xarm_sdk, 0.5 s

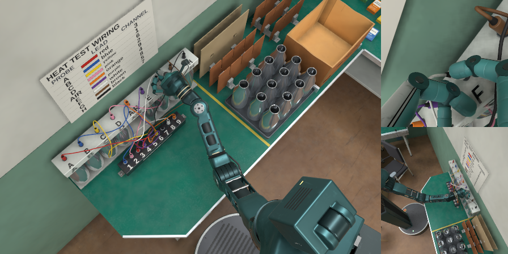R 716 -329 270, 87 -18 -45, -45 8 -89, 23, tips 0 27 104, 14 8 136, -15 8 135. Base. Camera 204 224 1505, 21 -33 -92, -84 -55 1
arm.set_servo_cartesian([715.7, -328.7, 270.2, -116.9, -0.4, -101.3])
arm.set_gripper_position(131)
arm.move_thumb(0.0, 26.6, 104.2)
arm.move_index(13.5, 7.8, 136.0)
arm.move_middle(-14.6, 8.4, 135.5)
base.move(0.0, 0.0, 0.0)

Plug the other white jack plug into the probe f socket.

arm.set_servo_cartesian([725.1, -330.4, 279.8, -117.0, -0.4, -101.3])
arm.set_gripper_position(158)
arm.move_thumb(0.0, -16.3, 134.2)
arm.move_index(21.1, 12.0, 136.1)
arm.move_middle(-23.6, 13.7, 136.5)
